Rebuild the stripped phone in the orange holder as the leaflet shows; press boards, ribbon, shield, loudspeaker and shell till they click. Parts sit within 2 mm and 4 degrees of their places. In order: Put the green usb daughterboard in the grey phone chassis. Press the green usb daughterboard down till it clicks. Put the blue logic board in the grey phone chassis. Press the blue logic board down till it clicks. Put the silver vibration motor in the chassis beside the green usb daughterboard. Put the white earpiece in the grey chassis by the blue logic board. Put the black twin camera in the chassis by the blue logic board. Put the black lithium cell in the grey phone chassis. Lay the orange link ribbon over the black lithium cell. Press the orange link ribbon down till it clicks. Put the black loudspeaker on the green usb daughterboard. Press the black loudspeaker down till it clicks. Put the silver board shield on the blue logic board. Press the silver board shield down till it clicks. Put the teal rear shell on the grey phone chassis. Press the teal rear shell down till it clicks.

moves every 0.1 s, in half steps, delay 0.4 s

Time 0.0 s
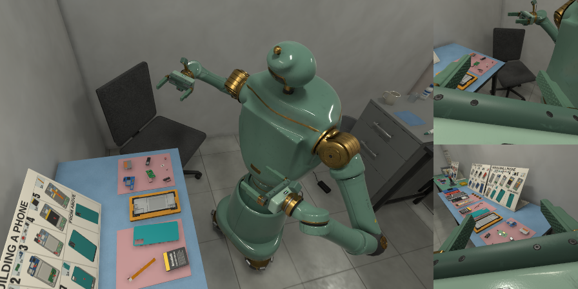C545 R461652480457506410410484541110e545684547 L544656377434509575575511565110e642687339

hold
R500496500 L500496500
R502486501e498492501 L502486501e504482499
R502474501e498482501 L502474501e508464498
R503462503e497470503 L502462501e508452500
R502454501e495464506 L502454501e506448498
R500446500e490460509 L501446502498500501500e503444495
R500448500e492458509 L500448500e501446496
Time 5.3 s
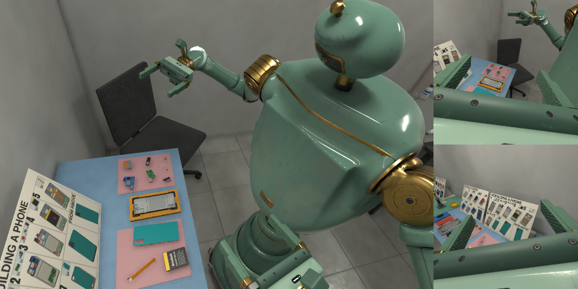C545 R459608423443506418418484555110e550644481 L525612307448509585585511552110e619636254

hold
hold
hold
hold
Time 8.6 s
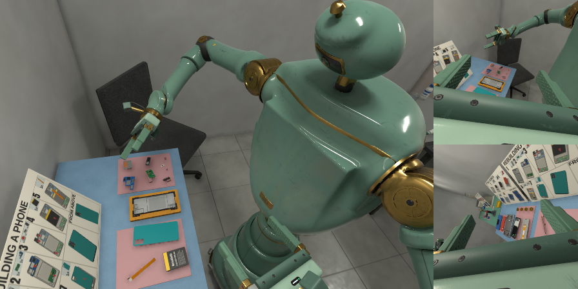C545 R444644380466528410449574543110e499602485 L524612307448509585585511551110e619636254

R516564602553506503500e519478513
R522556600550504499500e518480511
R524546591545504497500e515482508
R526536578538502495500e516484510
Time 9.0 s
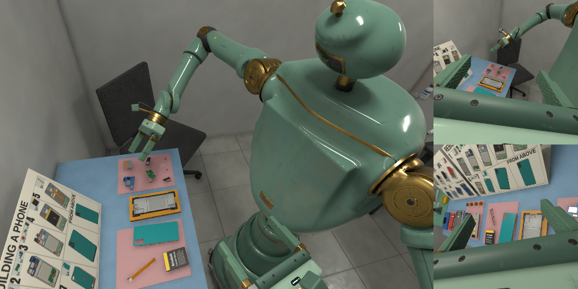C545 R443663398454560435449543575110e500593486 L524611307448509585585511551110e619636254

R526530565530502495500e516490510
R523522554524500495500e512494507
R517516541519500494500
R512508526511500496500
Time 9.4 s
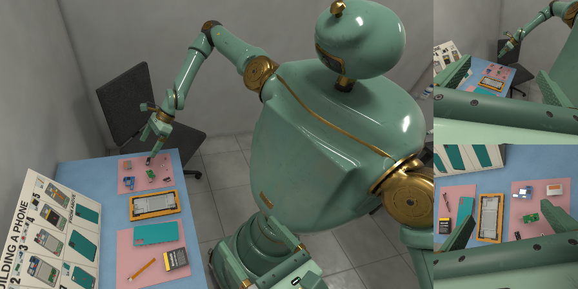C545 R447675419453579461452514587110e504589489 L524612307448509585585511551110e619635253

R508504512506500498500
hold
hold
R498506499499510496496
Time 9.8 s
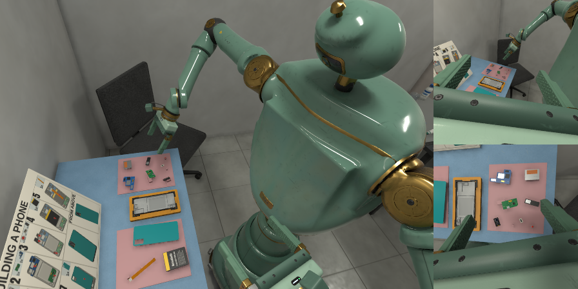C545 R451680430456586475453501588110e507587490 L524612307448509585585511551110e619635253

R495516497498520492490
R493522498495526491500
R493526498495530489494
R493528498496532489500
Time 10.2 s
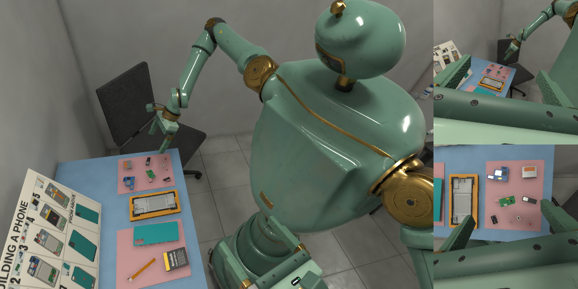C545 R452680431456587477454500589108e507586490 L524612307448509585585511551110e619636253

R493528498496532489494
R493526498496534487500
R493526498496534487494
R493528496495532489500
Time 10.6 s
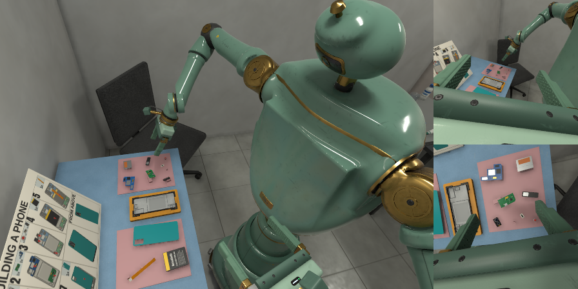C545 R451685430459589482473507596094e504591489 L524612307448509585585511551110e619635253

R494528495495532489494
R495528497496534487500
R495526497496534487494
R495526497496532487500
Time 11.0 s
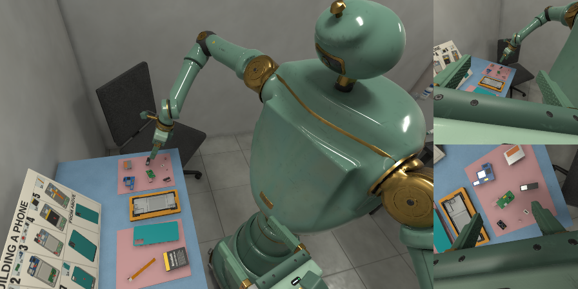C545 R449691430464593489499511599082e500597486 L524612307448509585585511551110e619635253

R495528497495532489494
R494528495495532489500
R494528495496534487494
R493526496496534487500
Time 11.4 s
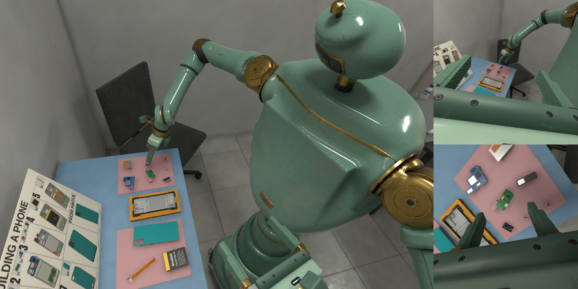C545 R448698429471595493525514596070e497603483 L524612307448509585585511551110e619635253

R494526495496532489494
R495526497495532489500
R495526497494532487494e485516479
R494526495496532487500
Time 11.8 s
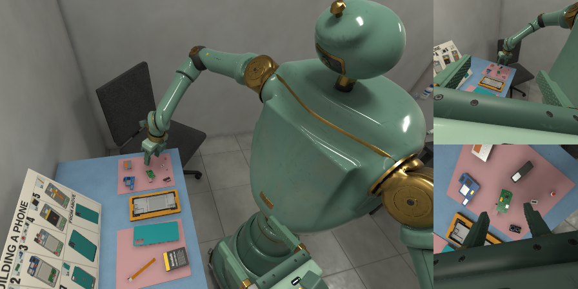C545 R446704428479598496549514586058e494609479 L524612307448509585585511551110e619635253

R494526494496532489495
R494524495496530489500
R495520497495526491500
R497514497496518495500
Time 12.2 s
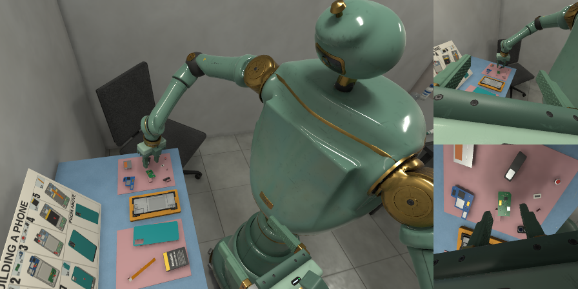C545 R445710427488599496570512570046e491614475 L524612307448509585585511551110e619635253

R500508500499510496500
hold
R500498500500500500503
hold
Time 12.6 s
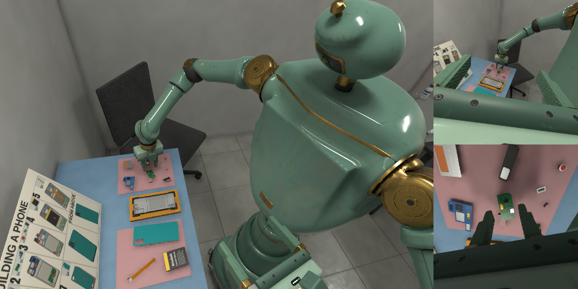C545 R443715427495600495584507554041e489618470 L524612307448509585585511551110e619635253

R500498500500500500496
R500500500
hold
hold
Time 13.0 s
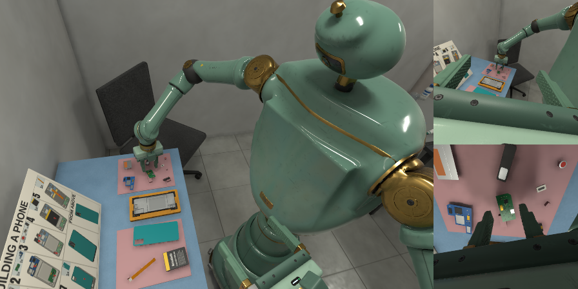C545 R444716426496600494586507551044e489619470 L524612307448509585585511551110e619635253

hold
R499512498498500507497
R499524496495502510496
R499526498494502508500
R500522500495502506500
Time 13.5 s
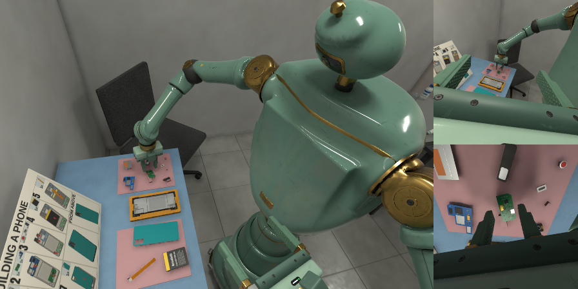C545 R443716426496600494586506551040e488619470 L524612307448509585585511551110e619635253

R500518500
R500514500501500502500
hold
hold
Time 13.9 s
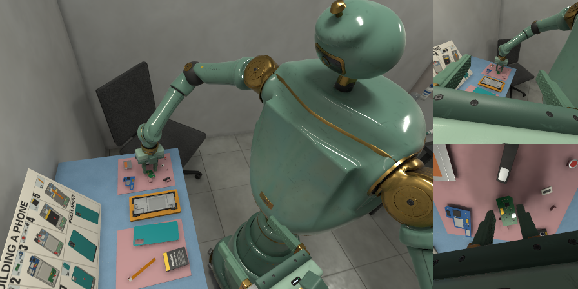C545 R443721426490599491586513550036e489621469 L524612307448509585585511551110e619635253

hold
R500500500
R500500500500500500487
hold
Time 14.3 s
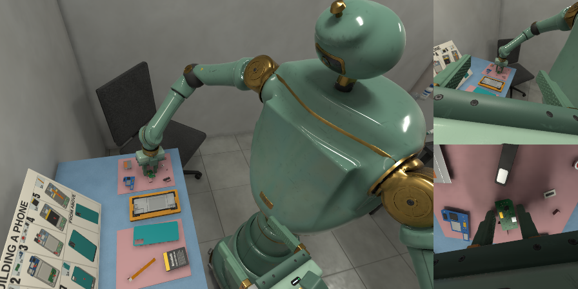C545 R443723426489599491586514550036e489622469 L524612307448509585585511551110e619635253

hold
hold
hold
hold
R500476500
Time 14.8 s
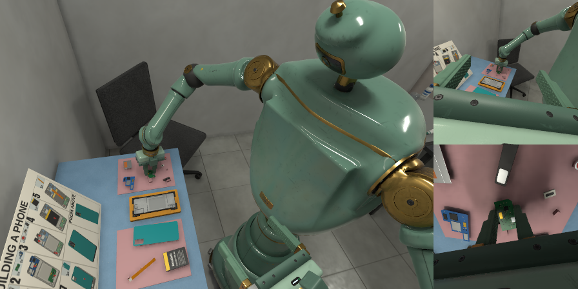C545 R443723426489599491586514550027e489622469 L524612307448509585585511551110e619635253

R503456495500502500500
R521456473504506499500
R541468450509512495500
R556484431513518494500
R566496421513520494500
R569502418515520493500
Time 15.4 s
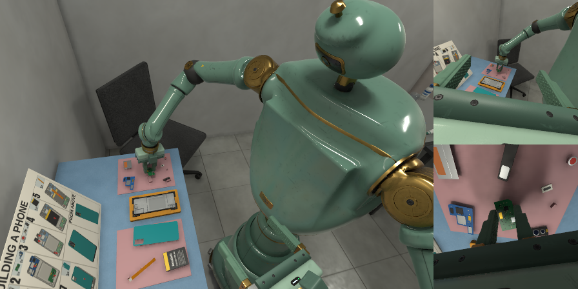C545 R444717425489599492586514549027e490620470 L524612307448509585585511551110e619635253

R570502420514520492500
R565504424513518494500
R557506432511516495500e481530439
R537514457507510496500
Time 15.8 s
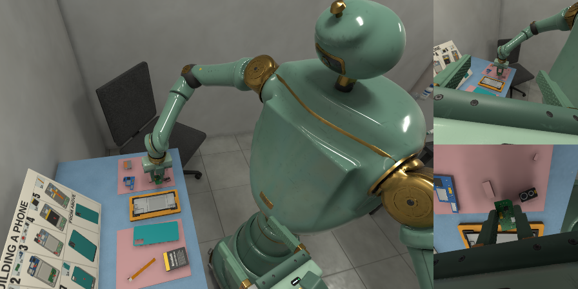C545 R456714410492600502592506538027e487622466 L524612307448509585585511551110e619635253

R517520480503506497500
R507514496
hold
hold
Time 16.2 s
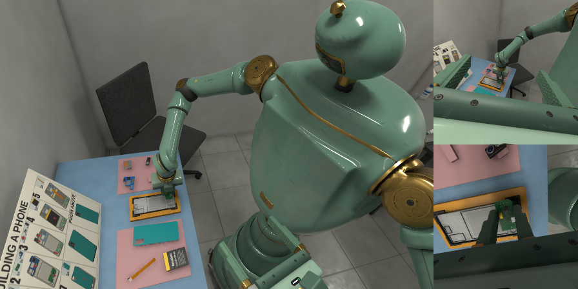C545 R469716394498599511596499527027e484630454 L524612307448509585585511551110e619636253

hold
R501502502
R501506502
R501506502
R500504500
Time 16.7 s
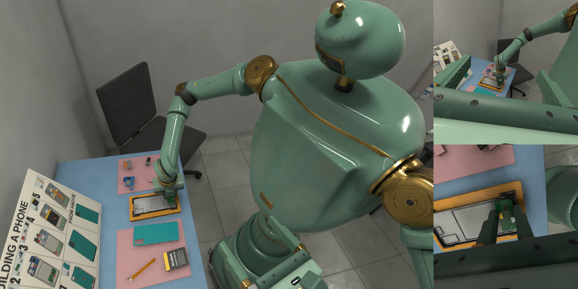C545 R470718393499599512597498525027e483632450 L524612307448509585585511551110e619636253

hold
hold
hold
R501498502
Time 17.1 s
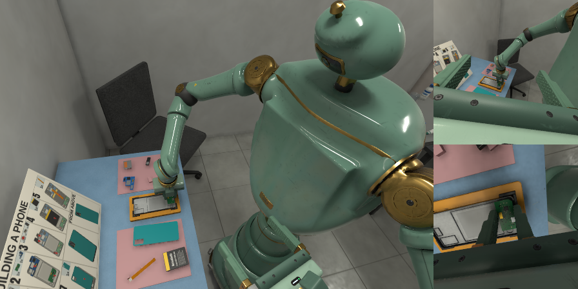C545 R470719393499599512597498525027e483632450 L524612307448509585585511551110e619636253

R501498504
hold
hold
hold
R502500499500500500514
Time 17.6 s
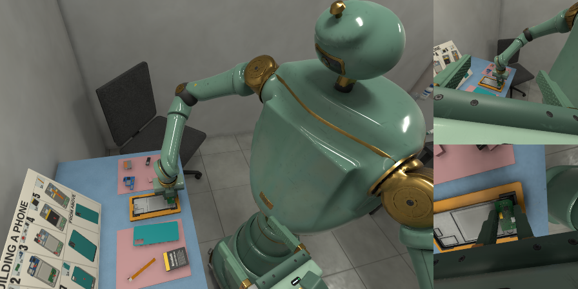C545 R470719394499599512597498525027e484632450 L524612307448509585585511551110e619636253

R502500499500500500504
R500498500
R500492500
R501490502
R500492506
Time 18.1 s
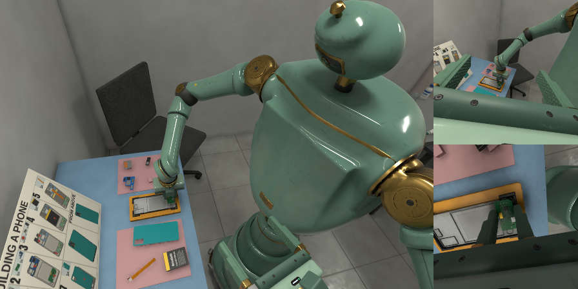C545 R470719394499599512597498525040e484632450 L524612307448509585585511551110e619636253

R500500506500500500469
R499508502
R500510500
R500510500
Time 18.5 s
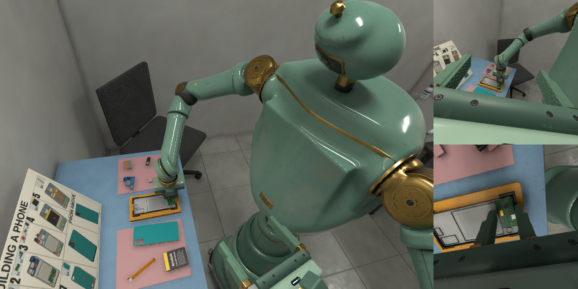C545 R470718394499599512597498525031e483632451 L524612307448509585585511551110e619636253

R501508502
R501506502
R502504501
hold
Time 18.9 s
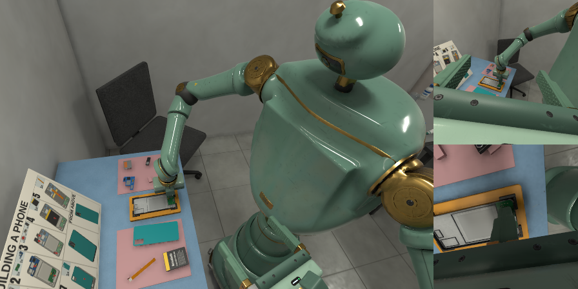C545 R470719394499599512597498525000e484632451 L524612307448509585585511551110e619636253

hold
R498480501501498502500
R490460503501494502514
R478460509504482505508
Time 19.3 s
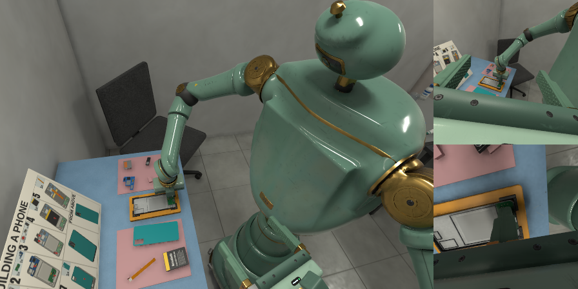C545 R470721395499599512597498525000e484633451 L524612307448509585585511551110e619636253

R467474514505470509511
R462488518507466508500
R460496519507464508505
R459498517505464511500
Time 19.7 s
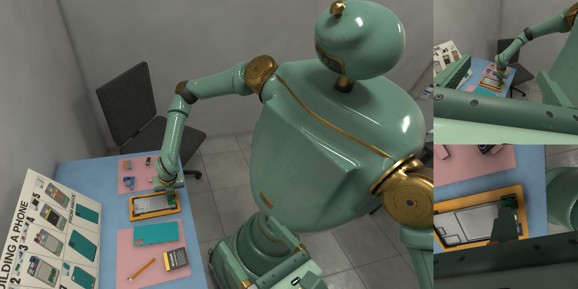C545 R469716395497599512596499527002e483631452 L524612307448509585585511551110e619636253

R460498519505464511506
R462498518507464510500
R462498518507464510506
R461498516505464511500
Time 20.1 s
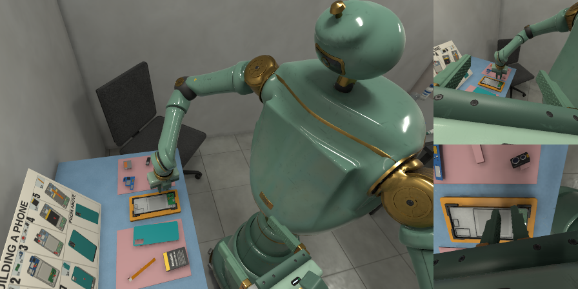C545 R461713398488598515587503549018e483628454 L524612307448509585585511551110e619636253

R461500516505466511506
R461500516505466511500
R461498516505464511505
R463496516505464511500
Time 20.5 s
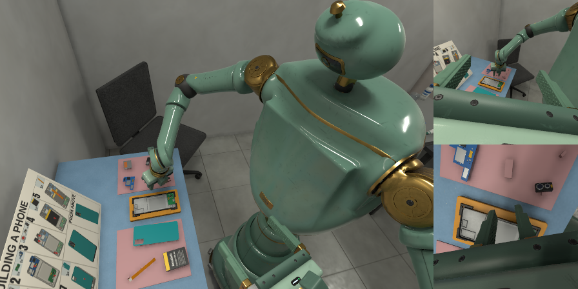C545 R453713402477596515570506571030e483627456 L524612307448509585585511551110e619636253

R463498516505464511506
R463498516505464509500
R463498516505464509506
R461498516505466511500
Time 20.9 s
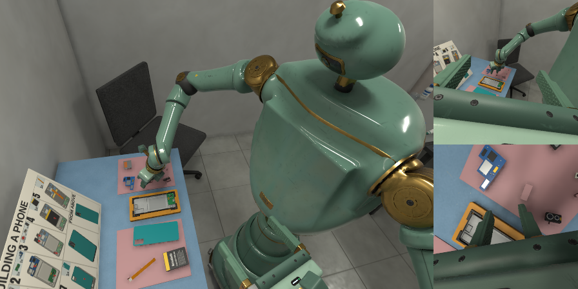C545 R444713405466593511548507587041e483625458 L524612307448509585585511551110e619636253

R463498516505464511506
R464498513505464511500
R464500513505466511500
R474508510504476507500
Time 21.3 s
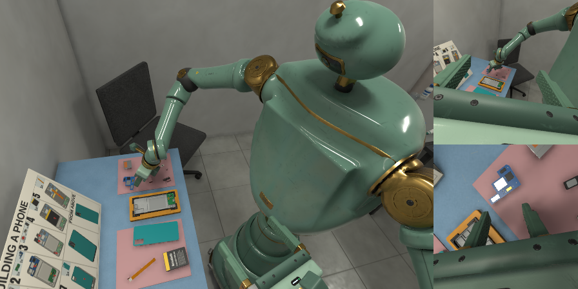C545 R436712409457590505522506597053e484623461 L524612307448509585585511551110e619636253

R487516506501486504500
R494514502501494502500
R499504502501498502505
hold
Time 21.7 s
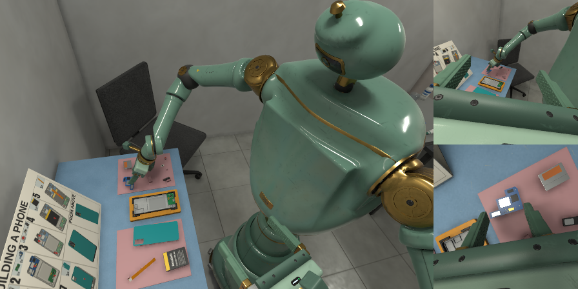C545 R428712412450586497496501600059e485621463 L524612307448509585585511551110e619636253

R500498500500500500496
hold
hold
hold
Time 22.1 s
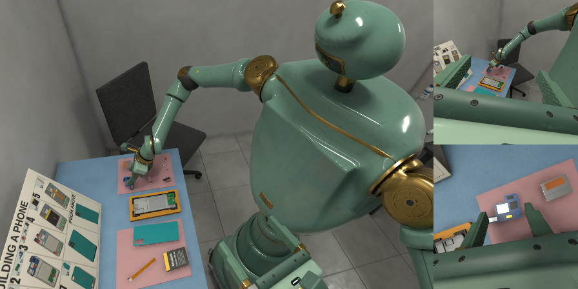C545 R426715413448585494489500599064e485622463 L524612307448509585585511551110e619636253

R492510500
R483520499500502500496
R483522499
R489520499
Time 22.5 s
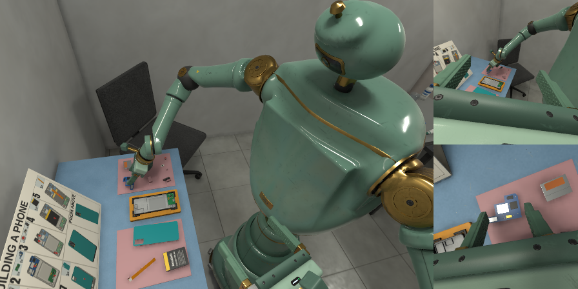C545 R425715413448585494489500599060e485622463 L524612307448509585585511551110e619636253

R496518499
R500514500
hold
hold
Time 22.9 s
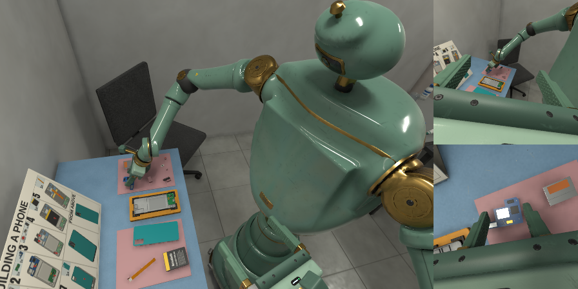C545 R423718412448586494490500599056e484624460 L524612307448509585585511551110e619636253

hold
hold
R500500500500500500488
hold
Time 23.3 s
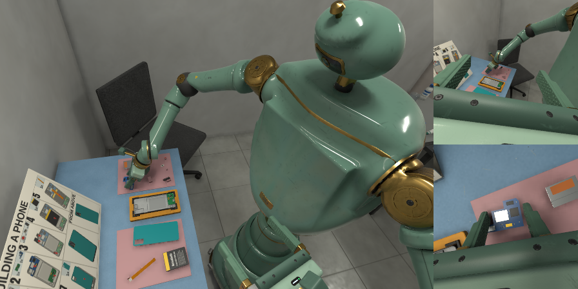C545 R422721413448586495490500599056e484626458 L524612307448509585585511551110e619636253

hold
hold
hold
hold
R502476499
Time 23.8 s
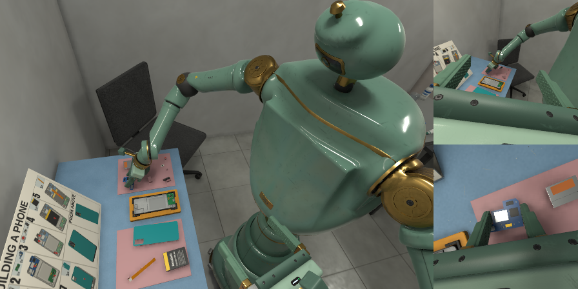C545 R422721412448586495490500599048e484626458 L524612307448509585585511551110e619636253

R506456492
R523460466500496500500
R543476435500490500500
R555490419500488500500e492508480
R559498413500486500500
R556502418500488500500
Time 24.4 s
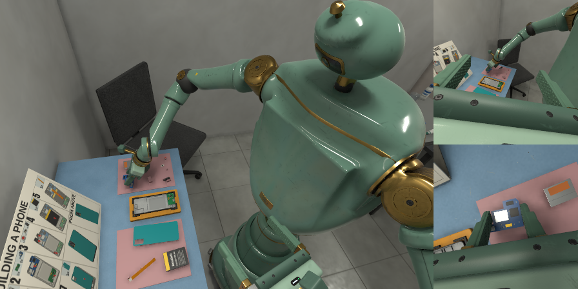C545 R423716411448585494489500599048e484624460 L524612307448509585585511551110e619636253

R550508430500490500500
R532516455500492500500
R515520481
R505514494
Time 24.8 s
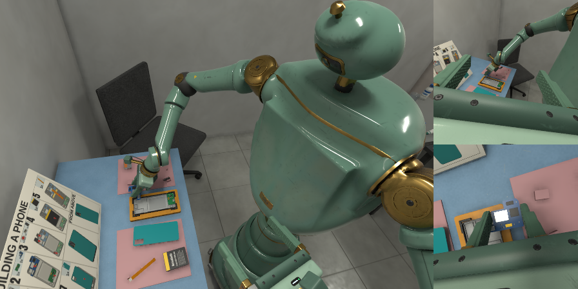C545 R435714393449585490480500598048e482625456 L524612307448509585585511551110e619636253

hold
hold
hold
R501502502
